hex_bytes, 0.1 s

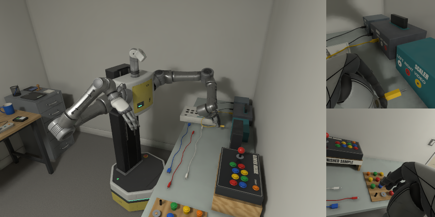R -175 571 933, 25 97 3, 55 -12 -83, 104, tips 9 -10 133, 25 112 135, 7 113 135, -11 113 131. L 426 859 1332, 46 86 -21, -41 0 -91, 0, tips 18 -40 123, 20 -58 124, 7 -49 69, -11 -46 62. Base. Camera 904, -1 47 88, 100 1 0

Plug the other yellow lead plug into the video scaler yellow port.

8008008008008008000008008008008008008008008008008008008008427E68618327FE7C2FEC800800800800800800800800800800800800800800800
